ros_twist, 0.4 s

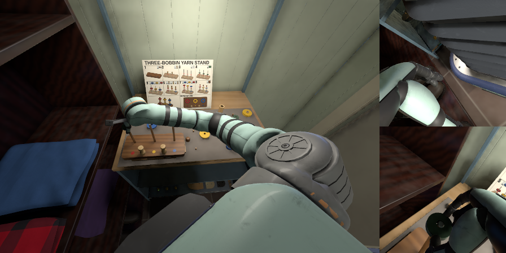R 528 -42 983, 10 36 -93, 97 -26 0, 21, tips 13 16 91, 14 61 92, 5 38 54. L 39 247 466, -25 13 -96, -85 44 28, 81, tips 13 10 103, 18 -89 104, 3 -90 105. Base. Head -36 48. Camera 87 -45 1435, 50 -39 -77, -58 -81 4

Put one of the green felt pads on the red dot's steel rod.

right_twist: {linear: {x: 0.001, y: -0.001, z: -0.034}, angular: {x: 0.00, y: 0.00, z: 0.00}}
right_gripper: {position: 0.005}
right_thumb: {thumb_x: 0.000, thumb_y: 0.000, thumb_z: 0.000}
right_index: {index_x: 0.000, index_y: 0.000, index_z: 0.000}
right_middle: {middle_x: 0.000, middle_y: 0.000, middle_z: 0.000}
left_twist: {linear: {x: 0.000, y: 0.000, z: 0.000}, angular: {x: 0.00, y: 0.00, z: 0.00}}
left_gripper: {position: 0.081}
left_thumb: {thumb_x: 0.000, thumb_y: 0.000, thumb_z: 0.000}
left_index: {index_x: 0.000, index_y: 0.000, index_z: 0.000}
left_middle: {middle_x: 0.000, middle_y: 0.000, middle_z: 0.000}
cmd_vel: {linear: {x: 0.000, y: 0.000}, angular: {z: 0.000}}
head: {pan: 0.00, tilt: 0.00}
